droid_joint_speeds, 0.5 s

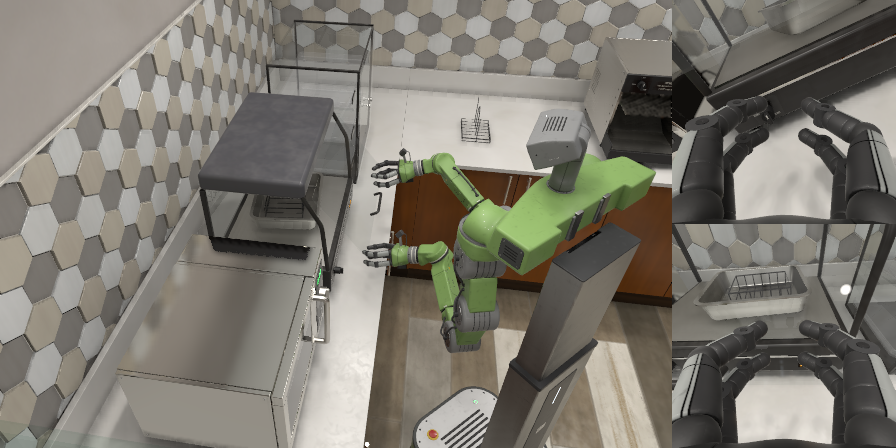R joints -1 18 40 56 71 -71 62, 751 -12 1145, 65 70 -30, 72 -69 -3, 30, tips 19 -23 147, 18 23 147, -18 22 146, -18 -23 146. L joints -30 -20 25 101 -43 -87 162, 530 194 1013, 77 58 -26, 48 -80 -36, 32, tips 18 24 146, 18 -24 146, -18 -23 147, -18 24 147. Torso joints 770. Camera -509 1090 2323, 62 -45 -65, -59 -81 0

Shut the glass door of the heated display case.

[-0.17, 0.56, -0.80, -0.41, 0.60, 0.80, -1.30, 0.76, 0.000, 0.000, 0.000, 0.000, 0.000, 0.000, 0.000, 0.000, 0.000, 0.000, 0.000, 0.000, 0.00, 0.00, 0.00, 0.00, 0.00, 0.00, 0.00, 0.75, 0.000, 0.000, 0.000, 0.000, 0.000, 0.000, 0.000, 0.000, 0.000, 0.000, 0.000, 0.000, 0.000]
